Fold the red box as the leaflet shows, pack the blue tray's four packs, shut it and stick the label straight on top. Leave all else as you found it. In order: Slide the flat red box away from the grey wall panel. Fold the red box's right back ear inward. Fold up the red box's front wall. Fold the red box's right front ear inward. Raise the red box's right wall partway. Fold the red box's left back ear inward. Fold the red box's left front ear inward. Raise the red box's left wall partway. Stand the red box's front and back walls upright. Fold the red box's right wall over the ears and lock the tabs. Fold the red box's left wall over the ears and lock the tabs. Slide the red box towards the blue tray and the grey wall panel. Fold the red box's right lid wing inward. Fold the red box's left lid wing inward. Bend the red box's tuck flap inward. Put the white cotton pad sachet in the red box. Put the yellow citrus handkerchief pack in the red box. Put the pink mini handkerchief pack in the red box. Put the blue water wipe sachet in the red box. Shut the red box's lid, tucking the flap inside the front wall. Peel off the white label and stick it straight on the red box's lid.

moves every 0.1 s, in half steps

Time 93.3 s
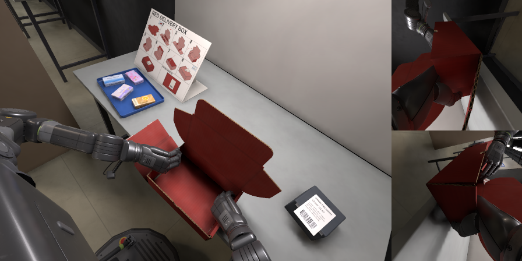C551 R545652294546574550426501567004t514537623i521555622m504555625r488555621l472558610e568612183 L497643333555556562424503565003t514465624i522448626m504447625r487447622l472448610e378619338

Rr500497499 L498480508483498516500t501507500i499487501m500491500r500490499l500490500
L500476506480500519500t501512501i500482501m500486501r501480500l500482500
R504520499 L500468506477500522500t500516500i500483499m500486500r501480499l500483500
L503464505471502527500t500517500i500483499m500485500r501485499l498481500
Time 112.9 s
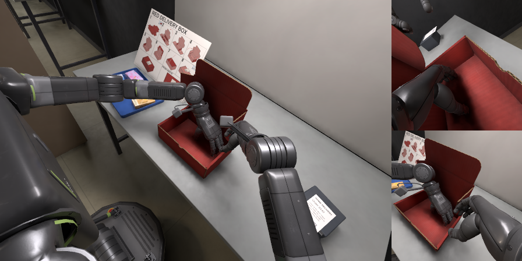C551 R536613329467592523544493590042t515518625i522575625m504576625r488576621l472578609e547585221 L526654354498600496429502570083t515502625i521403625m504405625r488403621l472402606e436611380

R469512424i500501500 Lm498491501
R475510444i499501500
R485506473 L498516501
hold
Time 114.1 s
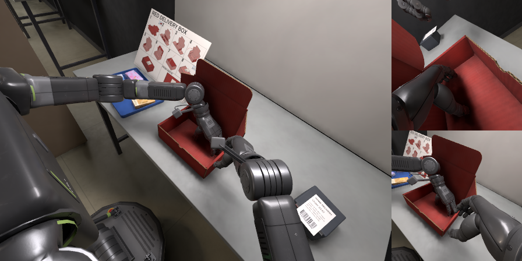C551 R532615320467592523544494590043t515518625i521576625m504576625r488576621l472578609e543584209 L527654354498600496429502570088t516503624i521403625m503398625r488403621l472402606e436611380

Lm500501501
Lt499498500i500502500m501499501
Lt500487501i499507501m501503501
R497500503501498498500t500495500i500505500m500505500r500505500l500505500 L492506500t500473500i499514501m501508501r500503500l500503501
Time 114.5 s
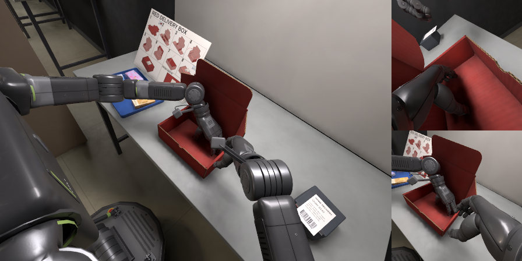C551 R532615320467592523544494590043t515518625i521576625m504576625r488576621l472578609e543584209 L527654354498600496428501570084t515502625i521408626m504397625r488404621l472403606e436611379

R497500503499494496500t500489500i500511500m500511500r500511500l500511500 L487488494501500504500t501457497i499521501m501513501
R493502502497488491500t500485500i500515500m500515500r500516500l501511499 L484470491502496501500t502457494i500519499m501515500r500504500l500503501
R491502503495484488500t500484500i500516500m500516500r500516500l501511497 L481454492503490497500t503465488i500523495m500520498r500508500l500506502
R484502504495478484500l500509497 L477438493506482494500t499516501i501500499m500515499r500516500l500514502
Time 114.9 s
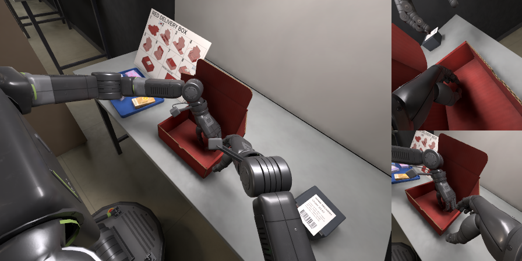C551 R531616320471594518536493593077t515501625i521594626m504593626r488594622l473592608e544584211 L524648353498600498426500567012t517454618i520435624m504418625r488411621l472409608e433610382

R482504503493476481500l499506498 L471426491509474490500t498525505m500510500r500515500l500513502
R482504503493474481500l499503499 L469422493512470487500m500504501
R487504502496482486500 L476446495509478490500l500504500
L488476498503490497500
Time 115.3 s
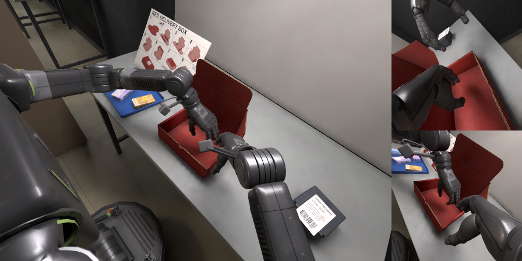C551 R529617320479597511521493597084t514497625i521596626m504596625r488596621l472597606e545584214 L519636352505600505416502554041t515481624i521425625m504425625r488423621l472421609e427607388

hold
hold
R492498500499494496500 L488478498503490497500
R485500500497486491500 L476458497504478495500
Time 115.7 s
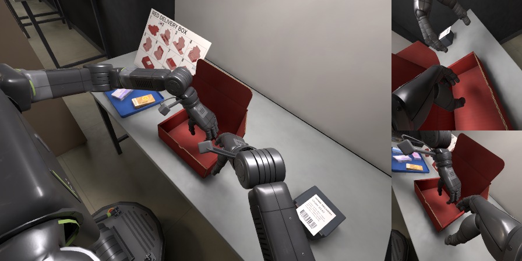C551 R529618320480598510519493598084t514497625i521596626m504596625r488596621l472597606e545585215 L519634352505600505414502550042t515482624i521425625m504425625r488424621l472422609e426607388

R481500500494478486500 L466454500504468495500
R482504503495476482500 L463464505498464499500
R484506504493474481500 L461474511495460503500
R484506504493474481500 L463476512493460504500
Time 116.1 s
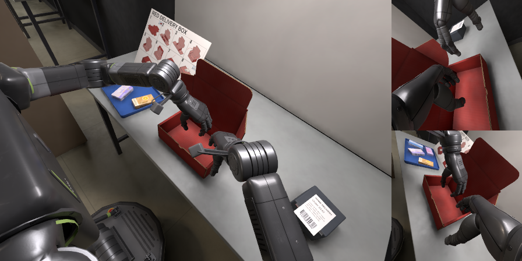C551 R526619321491599504502497600084t514497625i521596626m504596625r488596621l472597606e547585218 L512628353504600506404502527042t515482624i521425625m504425625r488424621l472422609e421605391

R483506507495474482500 L461478511493458502500
R479506513497472482500 L461478511495460503500
R476508524500470485500 L458480514494460505500
R474508536501468490500 L457480518494460505500
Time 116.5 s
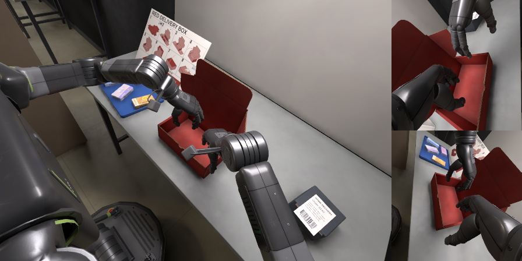C551 R523620324501600501483499598084t514497625i521596626m504596625r488596621l472597606e548586225 L505624356501600502400501501042t515482624i521425625m504425625r488424621l472422609e417605393

R474512544502468492500 L448482526495458503500
R473512548504468493500 L436484537498458501500
R471510548506468494500 L424486550498460501500
R471510548506468494500 L419486561498460499500
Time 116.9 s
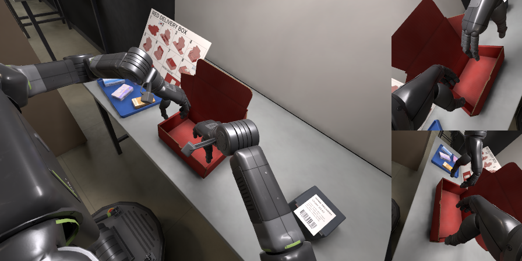C551 R519623333505600505461498592084t515497625i521596626m504596625r488596621l472597606e549589235 L493621364500600500404500473042t515482624i521425625m504425625r488424621l472422609e409605396

R472512552504468493500 L419488574495464496500
R472516558502468494500 L428490587488470492500e387488514
R473520569501468496500 L442494601477482487500
R474524578499470498500 L456496610470494482500
